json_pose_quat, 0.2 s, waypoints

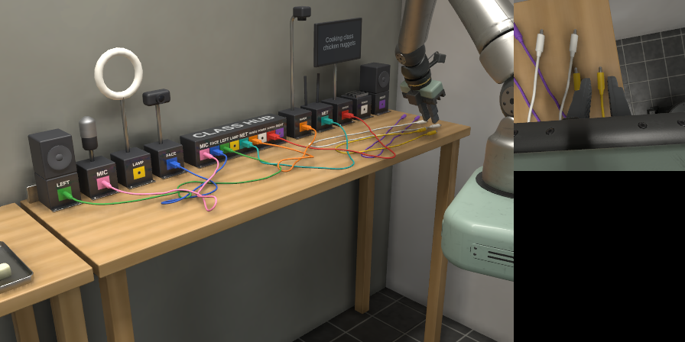R 356 -510 54, -18 -43 -88, -92 39 -1, 20. Camera -73 1084 497, 50 -79 -35, -85 -53 -3
{"arm": {"position": [0.356, -0.510, 0.054], "rotation": [0.201, 0.534, -0.810, 0.136], "gripper": 0.020}}

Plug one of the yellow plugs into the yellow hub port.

{"arm": {"position": [0.353, -0.514, 0.050], "rotation": [0.202, 0.525, -0.817, 0.129]}}
